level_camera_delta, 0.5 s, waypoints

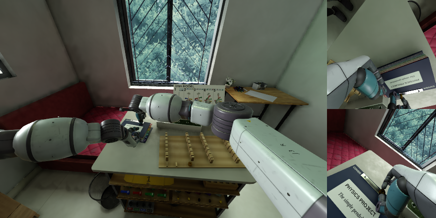R -159 519 646, 2 100 0, 1 0 100, 8, tips 25 38 132, 26 79 135, 8 54 82. L -168 496 522, 25 25 94, -19 -94 30, 0, tips 22 -43 153, 24 -73 155, 9 -54 93. Base. Head 0 32. Camera 573, 0 53 85, 100 0 0

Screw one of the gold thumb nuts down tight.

R498502504499417502495t500504500i501496500m500500511 L497507501500500500508t499500500i499486501m499500500 B501500500 E500501
